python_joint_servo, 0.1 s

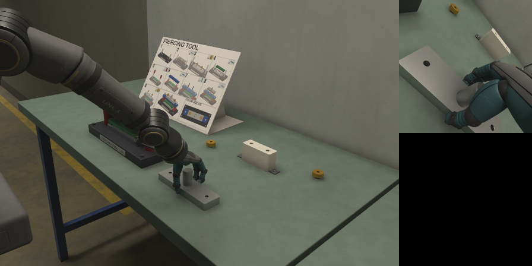R joints 52 37 30 102 9 13 -43, 531 -178 16, 0 0 -100, 100 2 0, 47, tips 13 8 105, 20 67 105, 5 67 105. Torso joints 544. Base. Camera 44 -792 500, 59 70 -40, 77 -64 2
arm.servo_j([0.908, 0.653, 0.516, 1.784, 0.163, 0.220, -0.745])
arm.gripper.move(0.047)
arm.move_thumb(0.013, 0.008, 0.105)
arm.move_index(0.020, 0.067, 0.105)
arm.move_middle(0.005, 0.067, 0.105)
torso.move(0.544)
base.move(0.000, 0.000, 0.000)

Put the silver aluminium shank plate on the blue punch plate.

arm.servo_j([0.912, 0.592, 0.520, 1.783, 0.173, 0.273, -0.726])
arm.gripper.move(0.031)
arm.move_thumb(0.015, 0.033, 0.101)
arm.move_index(0.019, 0.053, 0.103)
arm.move_middle(0.005, 0.053, 0.102)
